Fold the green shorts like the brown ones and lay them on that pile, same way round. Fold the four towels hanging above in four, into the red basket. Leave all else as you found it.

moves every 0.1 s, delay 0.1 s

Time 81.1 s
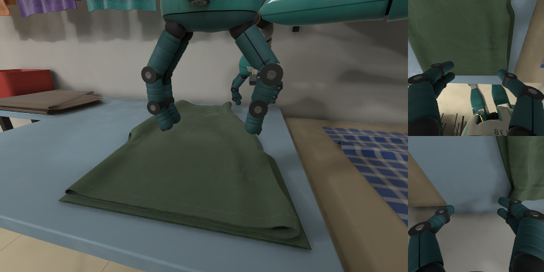C523 R536530392516587548403504526080t500451645i512548646m488548647e580478312 L500516302500600500597500475080t500549645i512452647m488452647e427451294 E492523

hold
R499498497499497500500 L498500502500497500500
R498496493498494500500 L495500503500494500500
R497496491498492500500 L494500503500492500500e495495498
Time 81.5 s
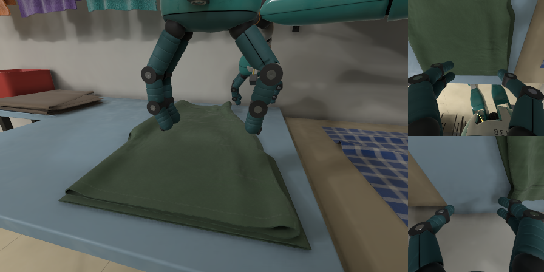C523 R535530391515587547403504523080t500451645i512548646m488548647e582477311 L499516303500600500597500478080t500549645i512452647m488452647e426451293 E492523

R496496491498491501500 L494500503500492500500
R497495491497491501500 L494500504500491500500
R497496489497491500500 L493501504500490501500
R496494489497490500500 L492501505500489501500
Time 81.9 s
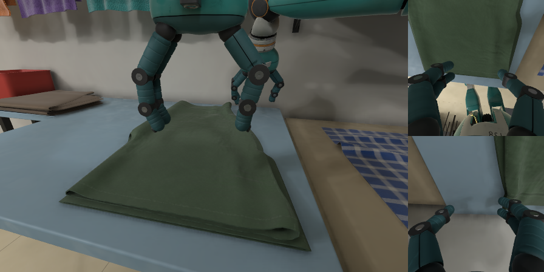C523 R534529387509589546401504511080t500451645i512548646m488548647e585477310 L497517304500600500599500489080t500549645i512452647m488452647e425450293 E492523

R495494489496489500500 L491500505500489500500
R495493488496488500500 L491500505500489500500
R495493487496488501500 L491500505500488500500
R495494487496488501500 L491500506500487500500
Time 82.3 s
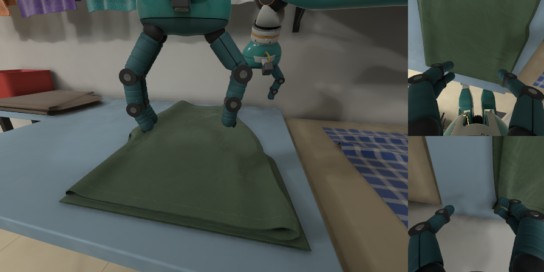C523 R532526382502591542400504495080t500451645i512548646m488548647e589475309 L493517306500600500600500505080t500549645i512452647m488452647e422450292 E492523

R495494487496487500500 L491501506500487500500
R494494486496486500500 L490501506500487500500
R494490487496486501500 L490500506500486500500
R495487486497486502500 L490499505500485500500
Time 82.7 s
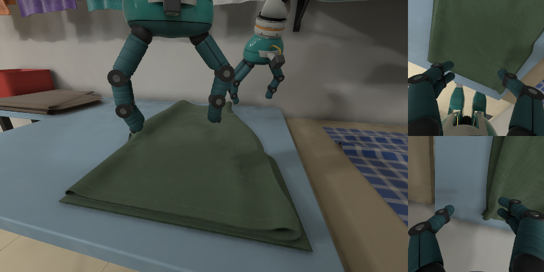C523 R529525375494594535403503475080t500451645i512548646m488548647e592474307 L489517308500600500597500525080t500549645i512452647m488452647e418450290 E492523

R496483487498486502500 L490499504500485500500
R503498499501502500500 L504498496500502500500 B500500500
B500500500
R504497503502505500500 L506499494501504501500
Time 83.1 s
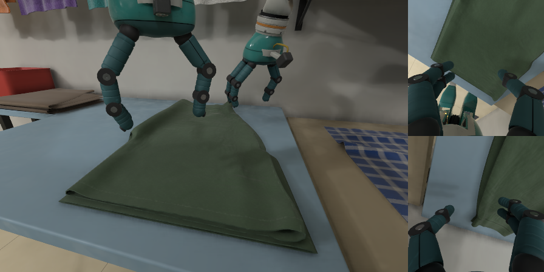C523 R528526370490595528408502462080t500451645i512548646m488548647e594474306 L487517310501600499593500537080t500549645i512452647m488452647e417450289 E492523

R504497503 L501499496
hold
hold
Re500509499
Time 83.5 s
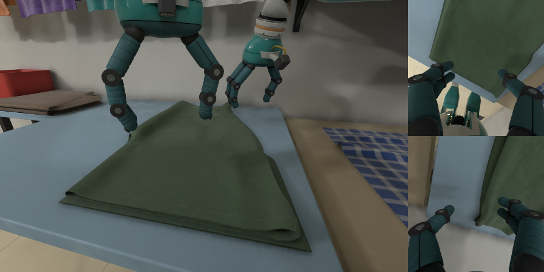C523 R528527371491595530406502466080t500451645i512548646m488548647e592475307 L487517309500600500594500534080t500549645i512452647m488452647e417450290 E492523

Re497519499
R501499499e496523498
Re494524498
Re492525498
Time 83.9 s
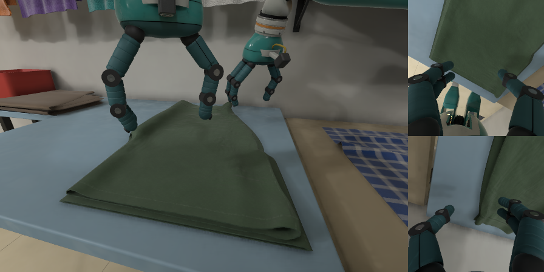C523 R528526372491595530406502466080t500451645i512548646m488548647e591481307 L487517309500600500594500534080t500549645i512452647m488452647e417450291 E492523

Re490525498
R501500500e489523497
R501501500e490520497
Re493512498
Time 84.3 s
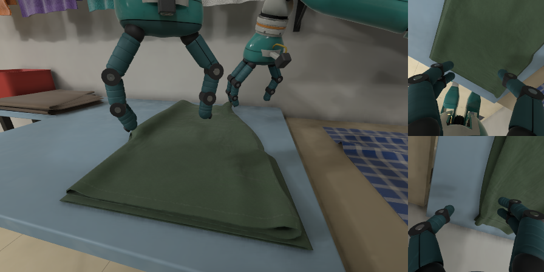C523 R528525372491595531406502466080t500451645i512548646m488548647e586494306 L487517309500600500594500534080t500549645i512452647m488452647e417450290 E492523

hold
hold
hold
hold
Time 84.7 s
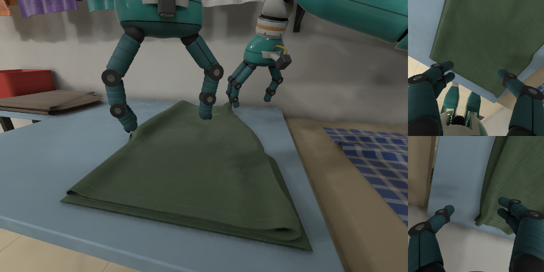C523 R528526372491595531406502466080t500451645i512548646m488548647e586495305 L487517309500600500594500534080t500549645i512452647m488452647e417450290 E492523

R499502499502499501500 L496500502500496500500
R497506497505498503500 L492501503500492500500
R496508494507497504500 L489502505500490500500
R495507492507496504500 L488503506500488500500
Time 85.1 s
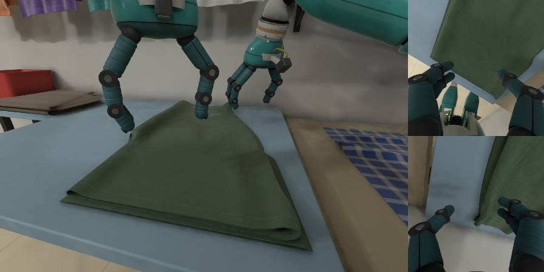C523 R527527371489593534407501464080t500451645i512548646m488548647e587497304 L486517310500600500592500540080t500549645i512452647m488452647e415450290 E492523

R493505490506494503500 L486503507500486500500
R491503488504492502500 L485503507500484500500
R489501485501489501500 L484503507500484500500
R488500482499487500500 L483503507500483500500
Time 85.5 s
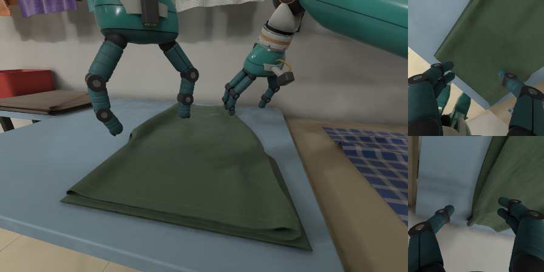C523 R523530366480590540411500454080t500451645i512548646m488548647e593501300 L479519313500600500580500560080t500549645i512452647m488452647e410451288 E492523

R487500480498487499500 L483503507500484500500
R486500478498488499500 L484503507500484500500
R486499478498489499500 L485503507500485500500
R486500478499489499500 L487503506500487500500
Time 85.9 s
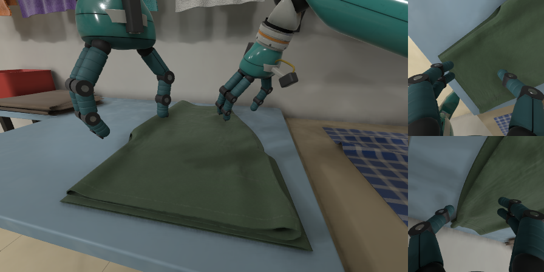C523 R518530356474591533421500439080t500451645i512548646m488548647e593502299 L472520316500600500563500578080t500549645i512452647m488452647e405452285 E492523

R487500480499491499500 L489503505500489500500
R490500483499493500500 L491502504500491500500e496496497
R494499490499496500500 L495501503500495500500e498495498
L499499501e500500500
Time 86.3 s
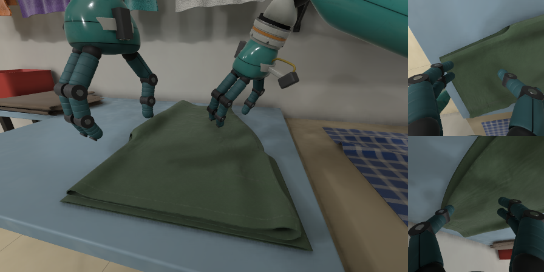C523 R513529349471591529429500430080t500451645i512548646m488548647e593502299 L467521318501600500551500586080t500549645i512452647m488452647e403451284 E492523

Le500500500
hold
hold
hold
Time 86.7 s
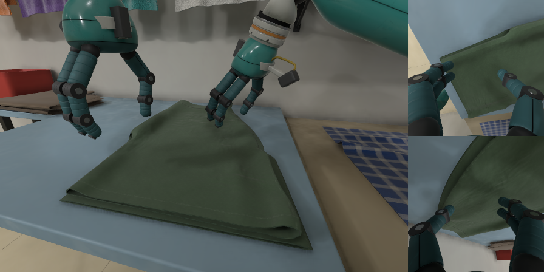C523 R513529348471591528429500429080t500451645i512548646m488548647e592502299 L467521318501600500550500587080t500549645i512452647m488452647e403451284 E492523

B501503496
B502508490
B503514482
B505519475
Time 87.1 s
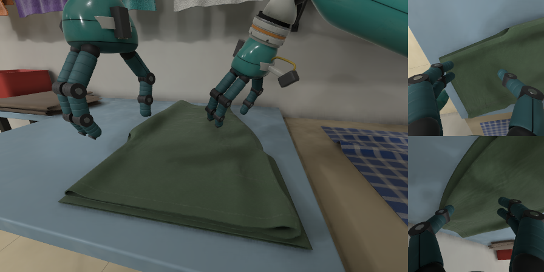C523 R513529348471591528429500429080t500451645i512548646m488548647e592502299 L467521318501600500550500587080t500549645i512452647m488452647e402451285 E491523

B506524469
B507528465
B509531460
B510534457
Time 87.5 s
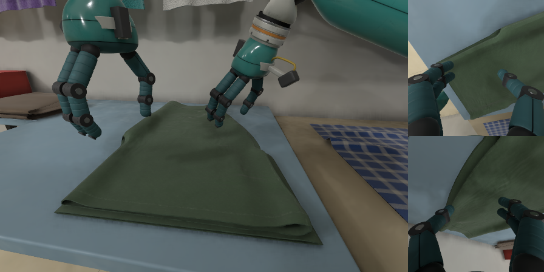C523 R513529348471591528429500429080t500451645i512548646m488548647e592502298 L467521318501600500550500587080t500549645i512452647m488452647e402451286 E492523

B510535455
B510535454
B509534455
B509534456
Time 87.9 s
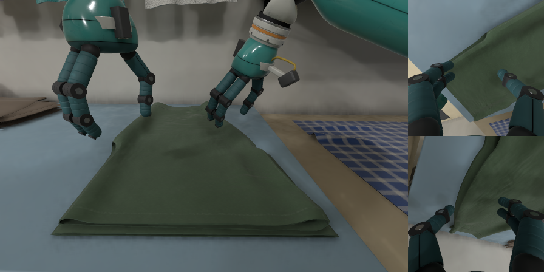C523 R513529348471591528429500429080t500451645i512548646m488548647e592502298 L467521318501600500550500587080t500549645i512452647m488452647e402451286 E492523

B508531460
B508528463
B507524469
B505520474
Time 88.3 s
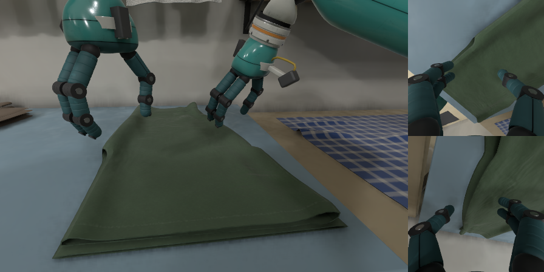C523 R513529348471591528429500429080t500451645i512548646m488548647e593502299 L467521318501600500550500587080t500549645i512452647m488452647e403451284 E492523

B504515481
B502509488
hold
hold
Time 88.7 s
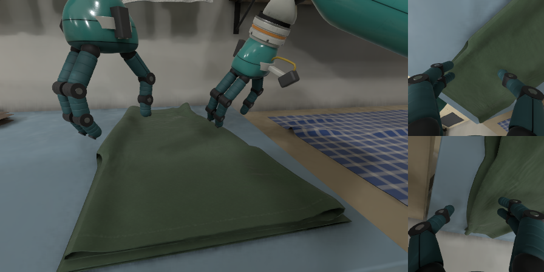C523 R513529348471591528429500429080t500451645i512548646m488548647e593502299 L467521318501600500550500587080t500549645i512452647m488452647e403451284 E492523

hold
hold
hold
hold
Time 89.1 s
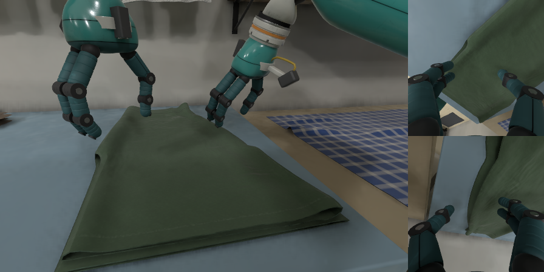C523 R513529348471591528429500429080t500451645i512548646m488548647e592502299 L467521318501600500550500587080t500549645i512452647m488452647e403451284 E492523

hold
R500500500500497499500 L499500501500498500500
R499500499499495498500 L499500502500496500500
R498500499499493497500 L498500503500494500500
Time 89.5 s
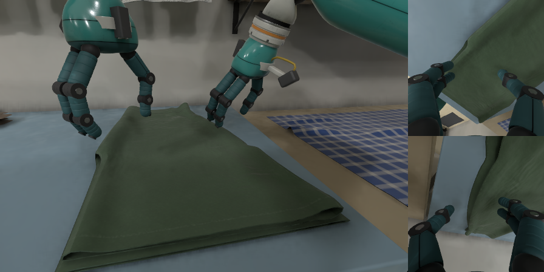C523 R513529348471592528431500428080t500451645i512548646m488548647e592502300 L467521318501600500549500587080t500549645i512452647m488452647e403451284 E492523

R498500499499492497500 L498500503500493500500
R498499498499491496500 L498501503500493500500
R498499498499490496500 L498501504500493500500
R498500498498489495500 L497501504500492500500
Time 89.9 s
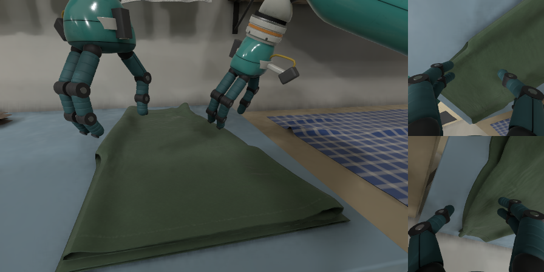C523 R512529347473594523441503419080t500451645i512548646m488548647e590499302 L466521320501600500539500592080t500549645i512452647m488452647e403451284 E492523

R498500497498489495500 L497501504500491500500
R497500497498488495500 L497502505500490500500
R497500497498487495500 L497502505500490501500
R498499498499487495500 L498503505500490501500
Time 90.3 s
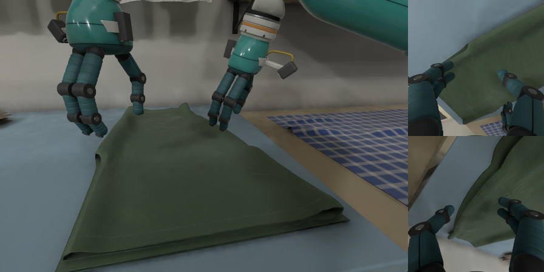C523 R511529346477596516454504411080t500451645i512548646m488548647e588497303 L465521321501600500528500596080t500549645i512452647m488452647e402451284 E492523

R498499497499487495500 L498503506500490500500
R498500496498487494500 L497503505500490500500
R497500496498487494500 L497504505500489500500
R498500497498487494500 L498504505500489500500
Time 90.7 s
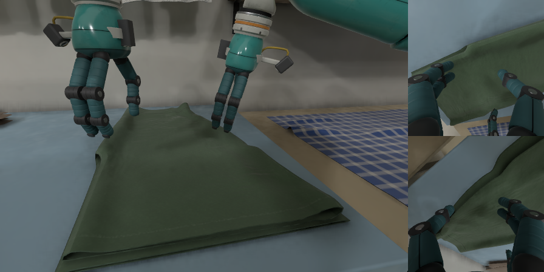C523 R510529344483598510476505403080t500451645i512548646m488548647e584494306 L463523324500600500511500599080t500549645i512452647m488452647e403452284 E492523

R498500497498487495500 L498505505500490500500
R498500496498487495500e494489506 L498505505500490500500
R497500496499487495500e495485506 L498505505500490500500
R498500496499488495500e494487505 L498505505500491500500
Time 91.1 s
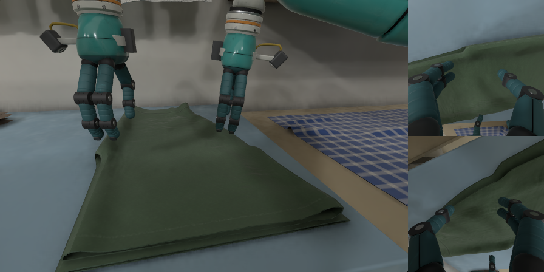C523 R510529343490599504496504400080t500451645i512548646m488548647e581489309 L463525326500600499495501600080t500549645i512452647m488452647e403453285 E492523

R498500497498489495500e493491504 L498506505500491500500
R498501497498489495500e494490505 L498507504500492500500
R498500497499490496500e496487505 L498507504501494500500
R499502497499492497500 L499510503500496500500
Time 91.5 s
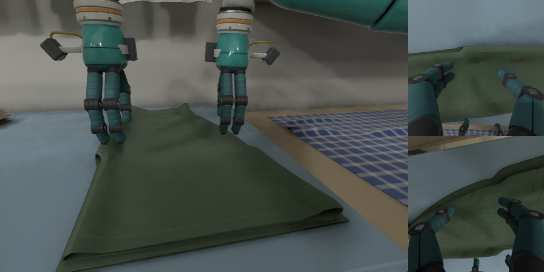C523 R509530341496600501511502401080t500451645i512548646m488548647e579486310 L462527328500600499483501599080t500549645i512452647m488452647e404454285 E492523

R499505497499495498500 L499513503
R499513497499497499500 L499515503
R500518498 L500514503
R500513499 L500509501
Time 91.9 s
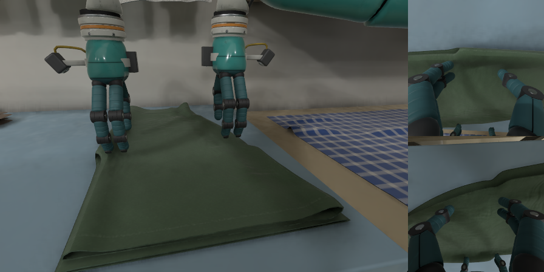C523 R509533340500600500520500402080t500451645i512548646m488548647e578486311 L461533330500600499480501598080t500549645i512452647m488452647e405458286 E492523

L500503500
hold
hold
R500501500 L500501500
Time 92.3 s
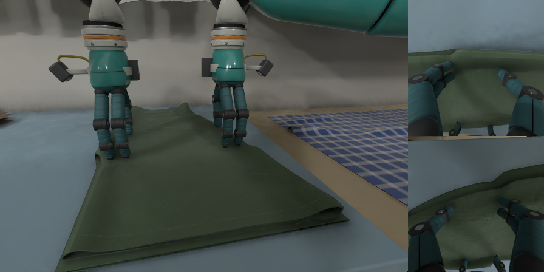C523 R509535340500600500520500402080t500451645i512548646m488548647e578487311 L461535330500600500480501598080t500549645i512452647m488452647e405459286 E492523

R500503500 L500503500
R500504500 L500504500
R500504500 L500504500
R500504500 L500504500
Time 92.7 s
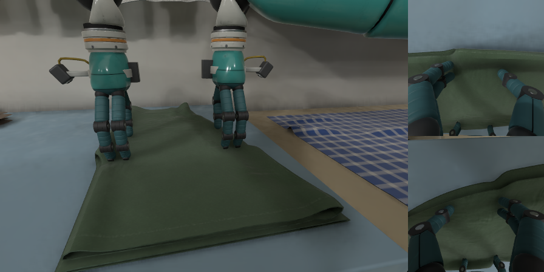C523 R509536340500600500520500402080t500451645i512548646m488548647e578487310 L461536330500600499480501598080t500549645i512452647m488452647e405459287 E492523

R500504500 L500504500
R500504500 L500504500
R500504500 L500504500
R500504500
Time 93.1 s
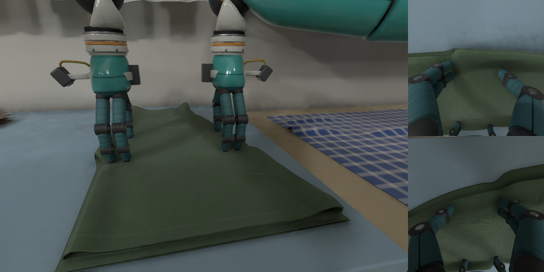C523 R509538340500600500520500402080t500451645i512548646m488548647e578488310 L461537330500600499480501598080t500549645i512452647m488452647e405460287 E492523

R500504500
Ri500501500 L500504500t500500501
Lm500499500
Rt500501500
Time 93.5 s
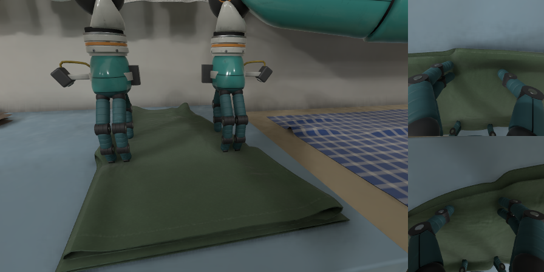C523 R509538340500600500520500402080t500451645i512548646m488548647e578488310 L461537330500600499480501598080t500549646i512452646m488452647e405460287 E492523

hold
Ri500500501m500499500
hold
hold
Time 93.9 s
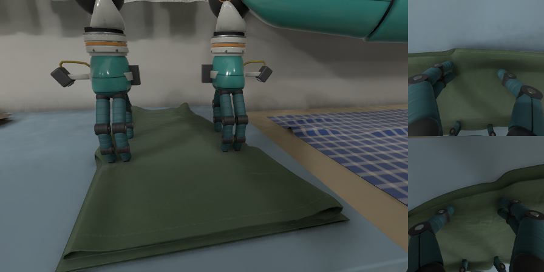C523 R509538340500600500520500402080t500451645i512548646m488548647e578488310 L461537330500600499480501598080t500549646i512452646m488452647e405460287 E492523

Rt500505500i500495500m500495500 Lt500496500i500505500m500505500
hold
Rm500495500 Li500505500m500505500
Rt500504500i500495500m500495500 Li500506500m500505500
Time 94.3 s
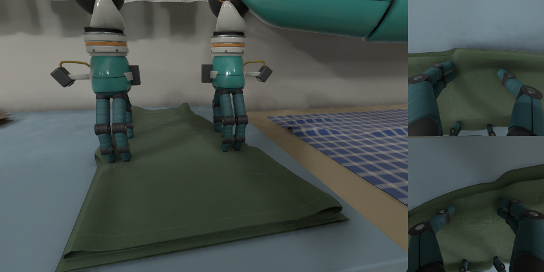C523 R509538340500600500520500402076t500453645i512546646m488546646e578488310 L461537330500600499480501598077t500548646i512454646m488454646e405460287 E492523

Ri500495500m500495500 Lt500497499m500505500
Ri500495500m500495500 Li500506500m500505500
Rt500505500i500494500m500494500 Lt500496500m500506501
Lt500495500i500505500
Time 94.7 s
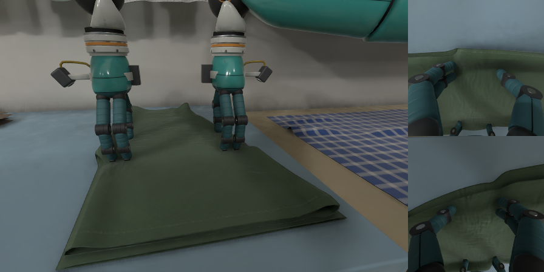C523 R509538340500600500520500402072t500454645i512544646m488544646e578488310 L461537330500600499480501598072t500546645i512457646m488456646e405460287 E492523

Rt500505500i500495500m500495500 Lt500495500i500505500m500505500
Rt500505500i500495500m500495500 Lt500495500i500505500m500505500
R501504501t500505500m500495500 Lt500495500i500505500m500505500
Rt500505500i500495500m500495500 Lt500495500i500505500m500505500
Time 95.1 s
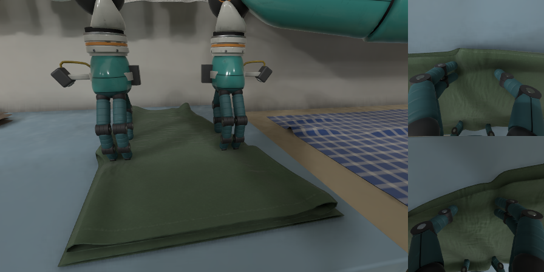C523 R509538340500600500520500402066t500458645i512541646m488541646e578488310 L461537330500600499480501598066t500542645i512460646m488459646e405460287 E492523

Rt500505500i500495500m500495500 Lt500495500m500505500
Rt500505500 Lt500495500i500505500m500505500
Rt500505500i500495500m500495500 Lt500495500i500500501m500505500
Rt500505500i500500501m500500501 Lt500495500
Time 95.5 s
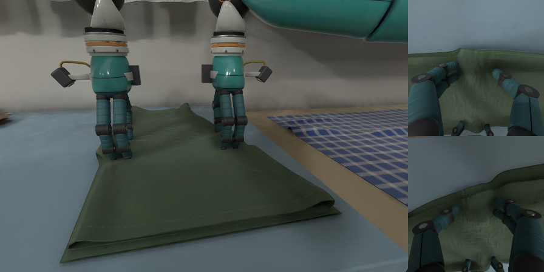C523 R509538340499600500520500402060t500461645i512538646m488538646e578488310 L461537330500600499480501598060t500539645i512462646m488462646e405460287 E492523

Rt500505500 Lt500495500m500505500
Rt500505500 L499505500t500495500m500500501
Rt500505500 Lt500495500
Rt500505500 L499504500t500495500
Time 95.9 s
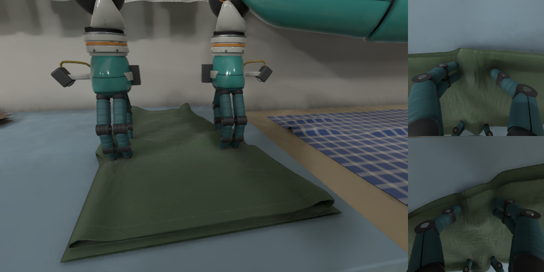C523 R509538340499600500520500402057t500465645i512539646m488539647e578488310 L461537330500600499480501598056t500535646i512461647m488462647e405460287 E492523

Rt500505500 Lt500495500
Rt500505500 Lt500495500
R501504499t500505500 Lt500495500
Rt500505500 Lt500495500
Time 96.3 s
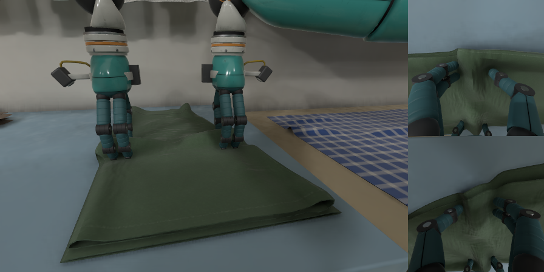C523 R509538340499600500520500402054t500468646i512539646m488539647e578488310 L461536330500600499480501598053t500532646i512461647m488462647e405460287 E492523

Rt500505500 Lt500494500
Rt500505500 Lt500494500
Rt500505500 L499504500t500494500
Rt500506500 Lt500494500
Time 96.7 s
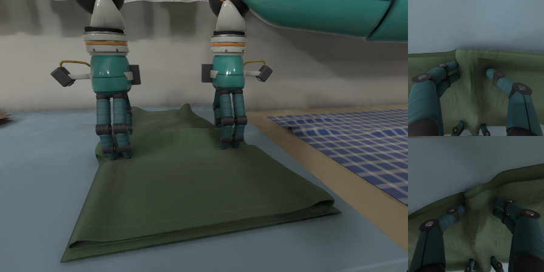C523 R509538340499600500520500402049t500473646i512538647m488539647e578488310 L461536330500600499480501598048t500527646i512461647m488462647e405460287 E492523

Rt500506500 Lt500493500
Rt500506500 Lt500493500
Rt500506500 Lt500493499
Rt500506500 Lt500493499
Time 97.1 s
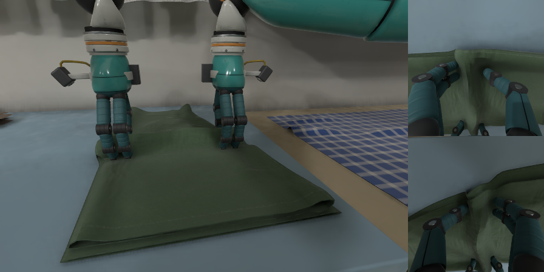C523 R509538340499600500520500402044t500478646i512538647m488539647e578488310 L461536330500600499480501598042t500521646i512461647m488462647e405460287 E492523

Rt500506500 Lt500493499
Rt500506500
Rt500506500 Lt500494500
R501504500t500506499 Lt500495500
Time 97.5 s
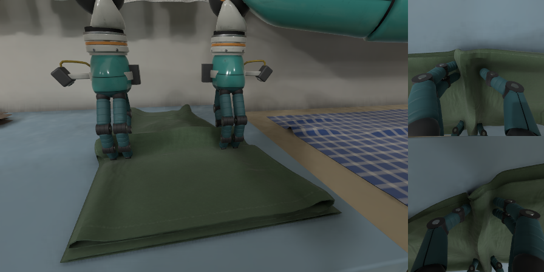C523 R509538340499600500520500402039t500483646i512539647m488539647e578488310 L461536330500600499480501598037t500515646i512461647m488462647e405460287 E492523

Rt500507499 Lt500495500
Lt500494500
Rt500505500 Lt500494500
Rt500505500 Lt500494500
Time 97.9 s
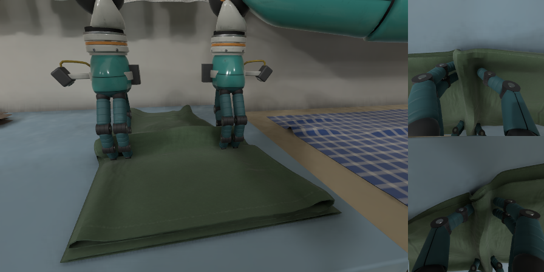C523 R509538340499600500520500402033t500489645i512539647m488539647e578488310 L461536330500600499480501598032t500510646i512461647m488462647e405460287 E492523

Rt500505500 Lt500493499
Rt500505500 Lt500494497i500505499m500505499
Rt500505500 Lt500484491i500514498m500514498
Lt500476484i500523495m500523495
